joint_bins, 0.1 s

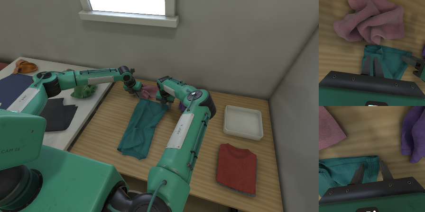R joints 87 11 -120 56 105 -63 42, 730 -104 17, 0 0 -100, -1 -100 0, 43. L joints 82 21 -100 69 89 -60 47, 735 77 73, 16 -21 -96, -4 -98 21, 8. Torso joints 626. Base. Camera 59 -304 871, 60 22 -77, 28 -96 -5

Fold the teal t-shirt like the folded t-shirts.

128 128 128 128 128 128 128 99 128 128 128 128 128 128 128 21 128 128 128 128
